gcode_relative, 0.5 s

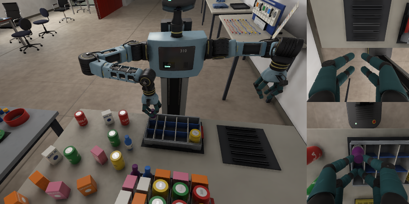R 346 -130 110, 0 2 -100, 8 100 2, 14, tips 18 -14 130, 19 17 131, -19 5 130, -19 -5 130. L 332 402 230, 0 0 -100, -10 -100 0, 14, tips 18 15 131, 19 -15 131, -19 -16 131, -19 15 131. Base. Camera 937 -33 703, -75 -11 -66, -9 99 -6

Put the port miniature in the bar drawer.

T1 G91 G1 X0.1 Y-0.2 Z-1.5 A0.0 B0.0 C0.0 S19.6
T1 M100 (thumb) 0.0 -18.0 6.9
T1 M100 (index) 0.0 27.3 11.0
T1 M100 (middle) 0.0 24.0 12.3
T1 M100 (ring) 0.0 -24.0 12.3
